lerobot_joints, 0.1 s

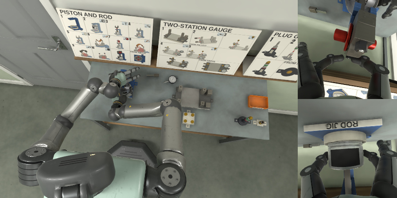R joints 64 5 -121 88 -5 -82 36, 561 59 56, 87 0 -50, 0 100 0, 77, tips 0 -52 145, 23 78 145, 0 43 145, -23 77 145. L joints 30 14 -35 110 -68 -87 25, 600 51 215, 71 -2 -70, -11 98 -14, 14, tips 0 17 129, 23 -96 135, 0 -15 130, -23 -96 135. Torso joints 849. Base. Camera 156 -157 1307, 27 3 -96, 12 -99 0
{"right_j1.pos": 63.9, "right_j2.pos": 4.6, "right_j3.pos": -121.4, "right_j4.pos": 87.5, "right_j5.pos": -4.7, "right_j6.pos": -82.0, "right_j7.pos": 35.9, "right_grip.pos": 61, "right_thumb_x.pos": 0.0, "right_thumb_y.pos": -51.8, "right_thumb_z.pos": 144.7, "right_index_x.pos": 23.0, "right_index_y.pos": 77.8, "right_index_z.pos": 145.3, "right_middle_x.pos": 0.0, "right_middle_y.pos": 42.9, "right_middle_z.pos": 145.0, "right_ring_x.pos": -23.0, "right_ring_y.pos": 77.3, "right_ring_z.pos": 145.2, "left_j1.pos": 29.6, "left_j2.pos": 13.6, "left_j3.pos": -34.7, "left_j4.pos": 110.3, "left_j5.pos": -67.8, "left_j6.pos": -86.9, "left_j7.pos": 24.7, "left_grip.pos": 11, "left_thumb_x.pos": 0.0, "left_thumb_y.pos": 17.2, "left_thumb_z.pos": 129.1, "left_index_x.pos": 23.0, "left_index_y.pos": -96.0, "left_index_z.pos": 134.7, "left_middle_x.pos": 0.0, "left_middle_y.pos": -14.9, "left_middle_z.pos": 130.3, "left_ring_x.pos": -23.0, "left_ring_y.pos": -96.3, "left_ring_z.pos": 134.6, "t1.pos": 848.9, "forward.pos": 0.0, "left.pos": 0.0, "turn_left.pos": 0.0}

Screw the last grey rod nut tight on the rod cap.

{"right_j1.pos": 63.9, "right_j2.pos": 4.6, "right_j3.pos": -121.4, "right_j4.pos": 87.6, "right_j5.pos": -4.7, "right_j6.pos": -82.1, "right_j7.pos": 35.9, "right_grip.pos": 49, "right_thumb_x.pos": 0.0, "right_thumb_y.pos": -37.1, "right_thumb_z.pos": 143.9, "right_index_x.pos": 23.0, "right_index_y.pos": 78.4, "right_index_z.pos": 145.0, "right_middle_x.pos": 0.0, "right_middle_y.pos": 22.7, "right_middle_z.pos": 141.5, "right_ring_x.pos": -23.0, "right_ring_y.pos": 78.0, "right_ring_z.pos": 145.3, "left_j1.pos": 29.3, "left_j2.pos": 12.4, "left_j3.pos": -34.7, "left_j4.pos": 109.9, "left_j5.pos": -67.1, "left_j6.pos": -89.7, "left_j7.pos": 24.6, "left_grip.pos": 11, "left_thumb_x.pos": 0.0, "left_thumb_y.pos": 16.4, "left_thumb_z.pos": 129.0, "left_index_x.pos": 23.0, "left_index_y.pos": -99.9, "left_index_z.pos": 131.6, "left_middle_x.pos": 0.0, "left_middle_y.pos": -15.0, "left_middle_z.pos": 130.3, "left_ring_x.pos": -23.0, "left_ring_y.pos": -100.3, "left_ring_z.pos": 131.4, "t1.pos": 848.6, "forward.pos": 0.0, "left.pos": -0.1, "turn_left.pos": 0.0}
